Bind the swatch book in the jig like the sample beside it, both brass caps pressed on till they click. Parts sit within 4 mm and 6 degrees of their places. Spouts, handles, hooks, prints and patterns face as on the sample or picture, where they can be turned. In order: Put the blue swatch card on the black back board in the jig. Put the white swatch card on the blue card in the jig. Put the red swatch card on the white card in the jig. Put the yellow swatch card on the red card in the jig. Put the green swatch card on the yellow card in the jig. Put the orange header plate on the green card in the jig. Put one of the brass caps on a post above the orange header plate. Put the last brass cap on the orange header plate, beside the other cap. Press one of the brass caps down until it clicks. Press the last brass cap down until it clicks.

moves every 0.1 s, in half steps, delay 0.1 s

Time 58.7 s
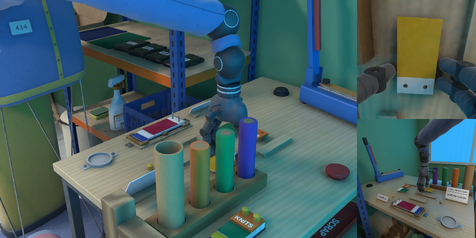C526 R527646489500600500432500573058t500459677i515540678m485540678e425521470

Rt500505500i500495500m500495500
Rt500501500i500500501m500499500
Rt500505499i500497500m500497499
Rt500509498i500494499m500494499
Rt500512497i500491498m500491498
R500488504
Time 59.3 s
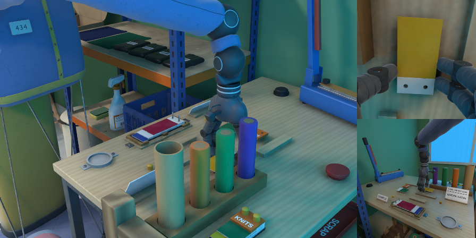C526 R527646489500600500432500573052t500462677i515537678m485537678e425521470

R498470505t500511497i500491498m500490498
R492452512
R482442526
R467450547
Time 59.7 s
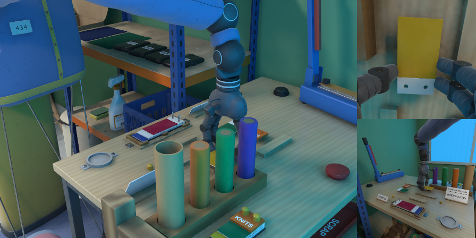C526 R527641490500600500432500573051t500463676i515537678m485537678e423518470

R453470566e483474494
R443486578
R439496586
R439498586
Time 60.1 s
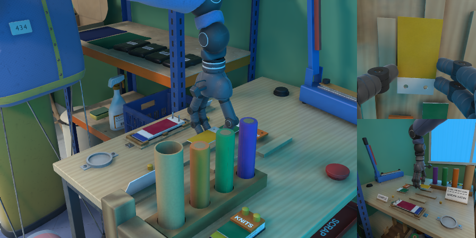C526 R517634502501600499432501573051t500463676i515537678m485537678e418511468

R439498586
R437498587501498502500e498494501
R438498589e502494506
R439498586e504500505
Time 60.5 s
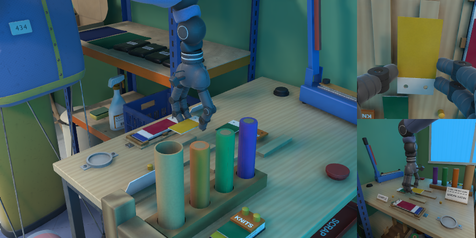C526 R504633520501600499432501573051t500463676i515537678m485537678e416509467

R440500583e509506507
R449504572e512508508
R463512553e511510506
R478514532
